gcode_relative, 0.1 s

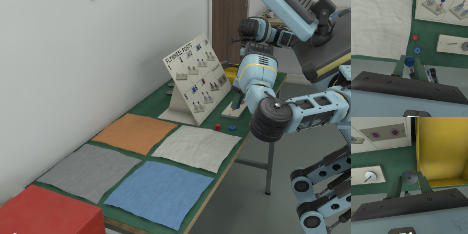R 394 -301 103, 0 -1 -100, -20 -98 1, 41. L 443 125 135, 28 -13 -95, -42 -91 0, 25. Base. Camera 466 1365 721, 14 -88 -46, -99 -14 -4

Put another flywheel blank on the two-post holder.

T1 G91 G1 X4.7 Y18.6 Z-0.2 A-0.1 B0.0 C0.3 S35.2
T2 G91 G1 X0.0 Y0.0 Z0.0 A0.0 B0.0 C0.0 S19.9
